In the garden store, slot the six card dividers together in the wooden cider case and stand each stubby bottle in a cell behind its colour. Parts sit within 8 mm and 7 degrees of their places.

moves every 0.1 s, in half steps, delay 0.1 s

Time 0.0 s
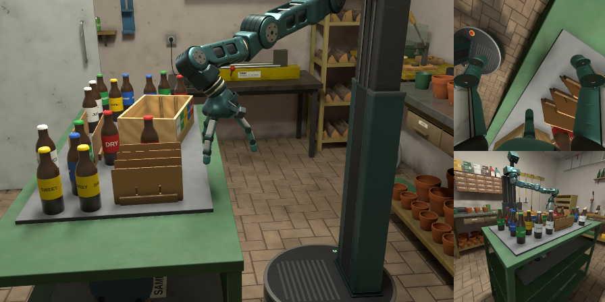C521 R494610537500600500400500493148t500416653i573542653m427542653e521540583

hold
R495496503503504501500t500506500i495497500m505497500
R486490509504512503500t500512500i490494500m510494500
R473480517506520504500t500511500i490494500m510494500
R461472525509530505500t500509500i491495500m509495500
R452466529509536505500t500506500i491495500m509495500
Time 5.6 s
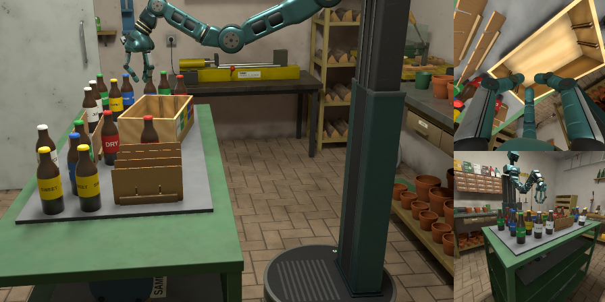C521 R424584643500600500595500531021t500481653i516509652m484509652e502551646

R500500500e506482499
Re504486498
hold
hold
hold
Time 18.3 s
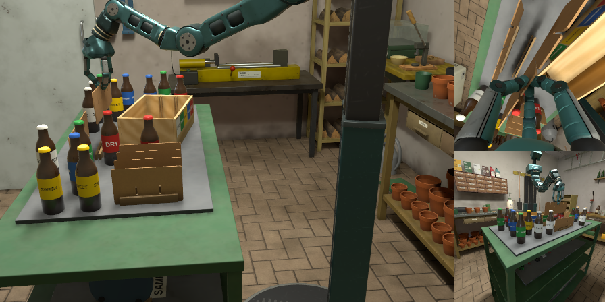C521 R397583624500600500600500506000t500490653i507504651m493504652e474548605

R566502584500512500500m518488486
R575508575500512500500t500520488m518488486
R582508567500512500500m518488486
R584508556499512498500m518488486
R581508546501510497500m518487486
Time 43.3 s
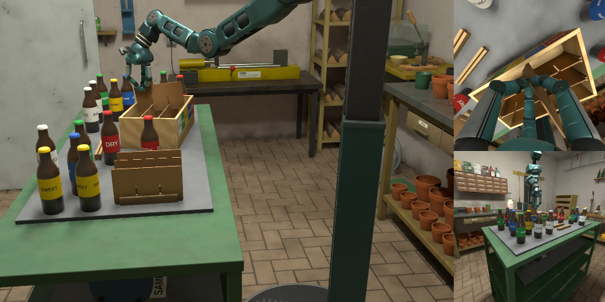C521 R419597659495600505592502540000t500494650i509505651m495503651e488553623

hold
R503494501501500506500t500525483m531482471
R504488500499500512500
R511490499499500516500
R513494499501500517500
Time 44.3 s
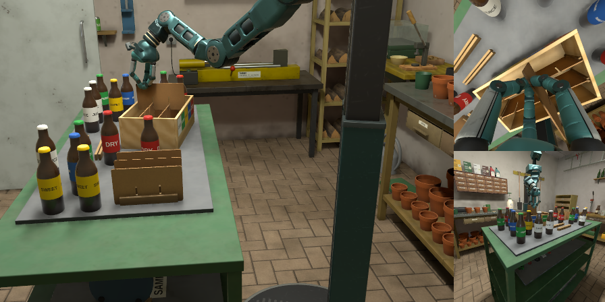C521 R421595659483598505591514540000t500494650i509505651m495503651e494560622

R500508500499500503500
R500514500
R503522501499500503500
R501528502
R502528499
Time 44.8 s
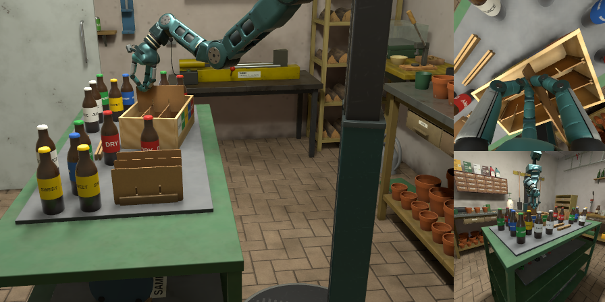C521 R421598659481598504590516540000t500494650i509505651m495503651e495562621

R502526499
R502524499
R502524499
R502522499
R502520499
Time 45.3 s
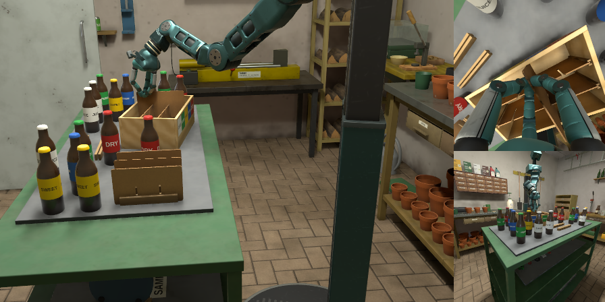C521 R421603659481598504590515540000t500494650i509505651m495503651e496563621

R502514499
hold
hold
hold
R500512500
R500522500
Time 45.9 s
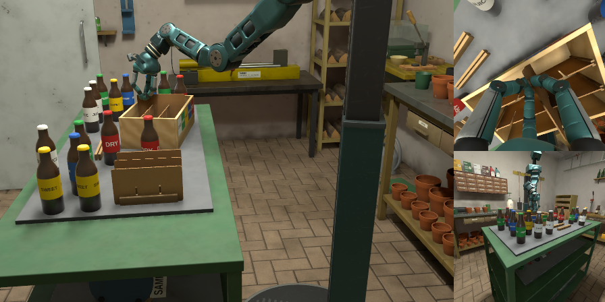C521 R421605659481598504591515540000t500494650i509505651m495503651e496563620

R500530500
R501532502
R500530500
R500526500
R500522500
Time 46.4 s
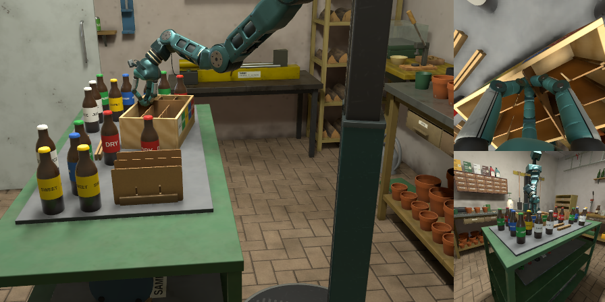C521 R421611659481598504591515540000t500494650i509505651m495503651e497564620

R500520500
hold
hold
R500508500t500525483i466480471m530483472
R500506500t500518489i473485480m523487481
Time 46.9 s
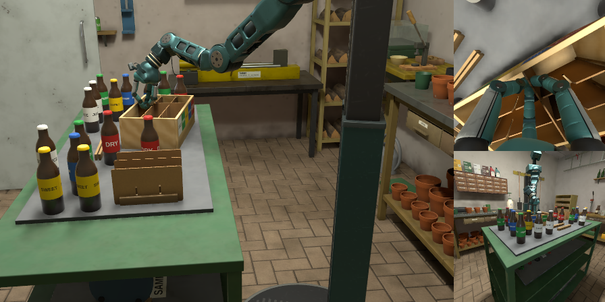C521 R421613659482598504591515539000t500494650i509505651m495503651e497564620

R498504501t500503497i490494494m507496494
R497502499t500493501i502501500m494503501
Rt500492502i504502501m492504502
R497502499i504502501m491505502
Rm491505502
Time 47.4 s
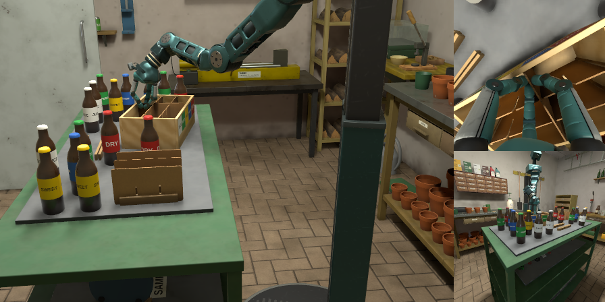C521 R420613659482598504591515539009t500487652i512507652m491505651e496564620

R500502500i501500500m492505502
Rm492505503
Rm491505504
R500500500t500497501i499500500m491505504
R500486500t500496501m491505504
R501468497t500492501i502501500m488507503
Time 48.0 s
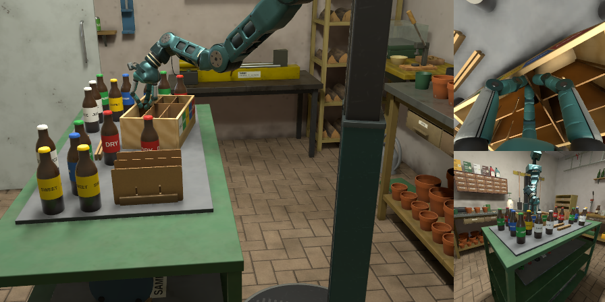C521 R420612659482598504591515540012t500487652i513507652m487508653e496564620

R503442483t500490501i504502500m488507502
R505424464500500500500t500492501m498501499
R512430435498500496500t500499500m503498498
R518446410499502494500m505497498
R519464394499502494500
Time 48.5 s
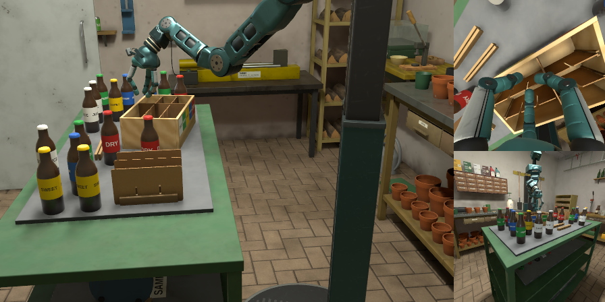C521 R423596647483598504591514539025t500479653i517510652m481511653e497568614

R518476388497500495500t500502500m502499500
R520484387497498495500
R520486387497496495500
R521486389499496494500
R520486387498496492500
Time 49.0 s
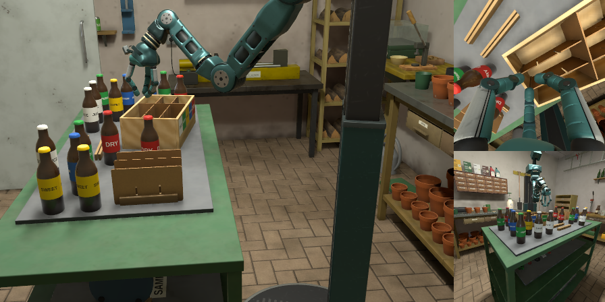C521 R429591617487599503591510541022t500481653i517510652m483510653e499577599

R520486387497494493500
R520486387497492495500
R520488387497492495500
R520490387499492494500
R521494389499490494500
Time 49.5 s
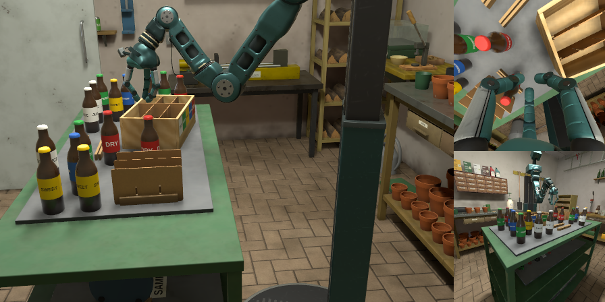C521 R435588587492600502589506546022t500481653i517510652m483510653e499580586

R520498387497488495500
R520506387497488495500
R521514389499488494500
R521528393499488494500
R519542398499490494500
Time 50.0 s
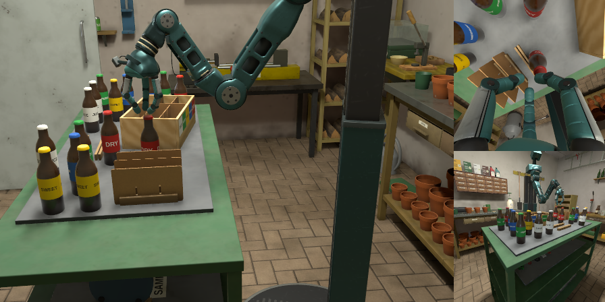C521 R440590557498600501583502555022t500481653i517510652m483510653e501581572

R516562415498492496500
R511574439499492498500
R507566468
R501546488
R499522498
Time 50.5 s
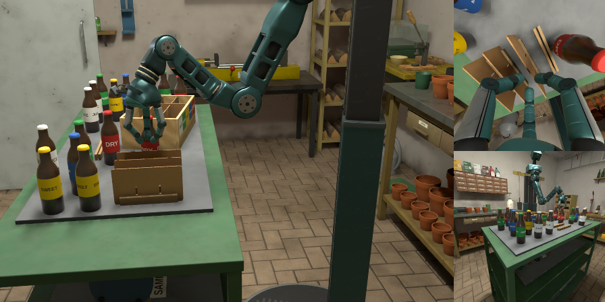C521 R443606543500600501580500560022t500481653i517510652m483510653e510586567

R501508502
hold
hold
R500514500
R500528500
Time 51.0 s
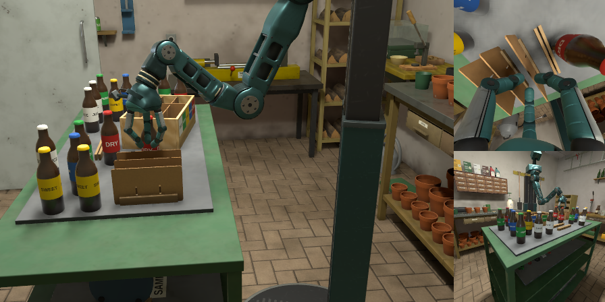C521 R443608543500600500580500560022t500481653i517510652m483510653e511586568

R500536500
R500534500t500503500i498499500m503498500
R500522500t500505500i496498500m505497500
R500508500t500505500
R500502500t500505500i496498500m505497500
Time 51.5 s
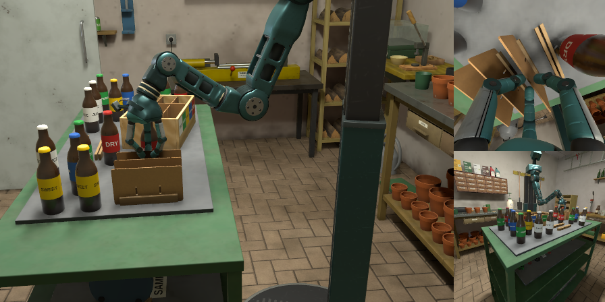C521 R443615543500600500580500560014t500485653i514508652m487508653e514588569

Rt500505500i496498500m505497500
Rt500505500i496498500m505497500
Rt500506500i496497500m505497500
Rt500506500i499500500m506497500
Rt500510494i486492492m514492491
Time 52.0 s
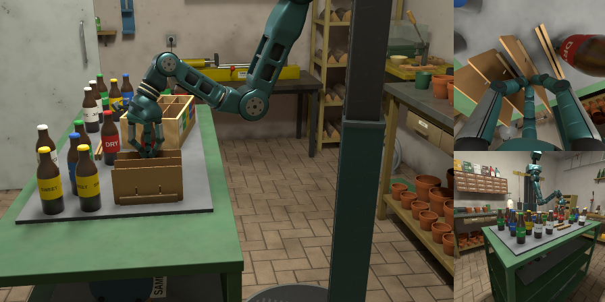C521 R443615543500600500580500560004t500492654i511506653m492505654e514588569

R500498500t500520486i473485479m526485478
R500486500t500527478i465480468m533481466
R500470500t500526481i467481470m532482469
R498450501t500526481i467481470m532481469
R497430504i467481471
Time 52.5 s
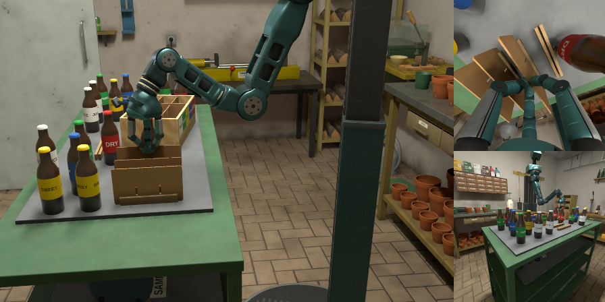C521 R443609543500600500580500560000t500494651i509505651m495503652e511586568

R494410507
R488396512499502498500
R480394523499504498500
R470396536498506501500
R461406549498508505500
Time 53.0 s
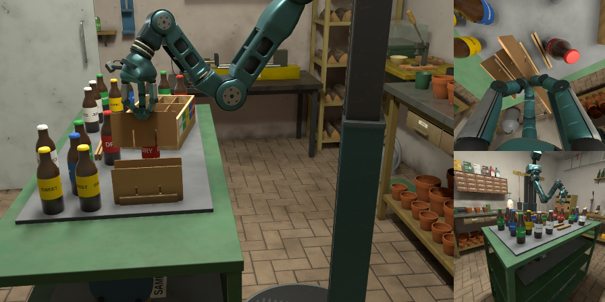C521 R439583548499600499582501557000t500494651i509505651m495503652e495577567

R455418561497510508500
R450434572498510505500
R446448583500508500500
R443462591501508497500
R446474596502508495500
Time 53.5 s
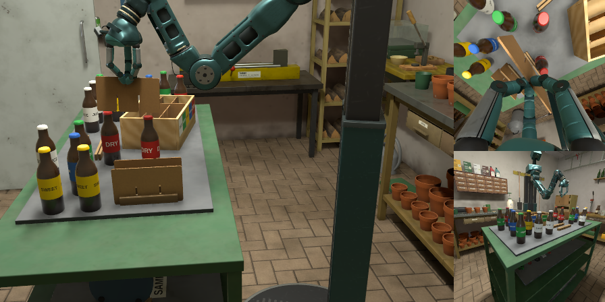C521 R425566568497600498586504550000t500494651i509505651m495503652e480564577

R451484602502506495500
R459492605503504496500
R467500608502504499500
R474504609500504500500
R482504612500504500500
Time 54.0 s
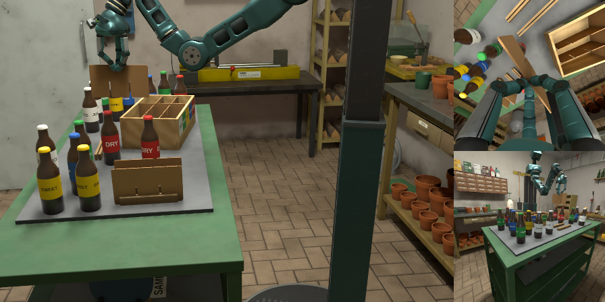C521 R415565596500600499589500546000t500494651i509505651m495503652e475554594

R491504612
R500506613501502502500
R507506614501502502500
R517506611
R525506610501502502500
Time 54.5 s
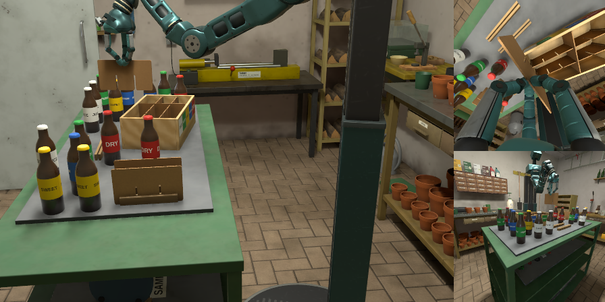C521 R415566626500600499589500545000t500494651i509505651m495503652e477549610

R533506608
R538506606502502499500
R546508602502502499500
R551514600
R554520596500502500500
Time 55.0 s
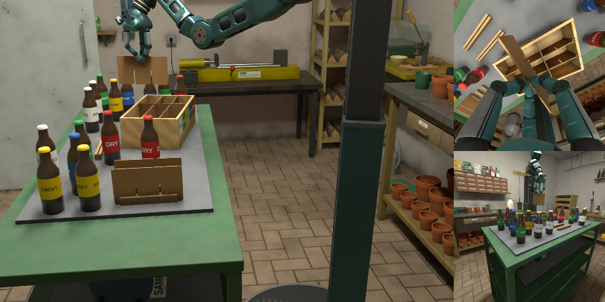C521 R425569653500600500590500543000t500494651i509505651m495503652e485545626

R556530591500504500500
R551548576
R543562559
R527558534502502499500
R511542515
